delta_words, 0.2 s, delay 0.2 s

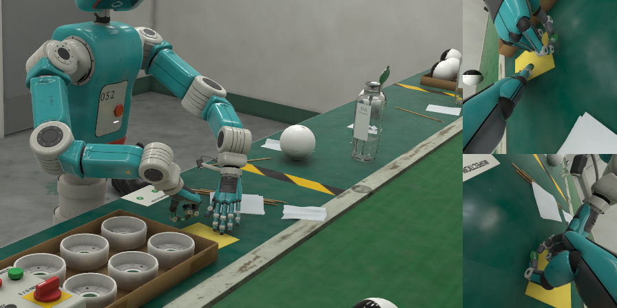R -51 619 1431, -1 100 4, 79 -2 62, 6, tips 11 19 72, 12 40 73, 4 29 45, -7 28 39, -14 27 36. L 29 627 1468, 6 99 14, 13 -15 98, 19, tips 36 -69 49, 18 -94 64, 3 -101 68, -12 -95 64, -26 -82 56. Camera 630, 2 31 95, 100 -7 0

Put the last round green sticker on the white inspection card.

R left 14 away 24 cw 1 close 6t500503499i500497499m500500500r500499500l500500500 L down 1 away 1 tipaway 1 close 4t500500500i500500500m501507507r500500500l500500500
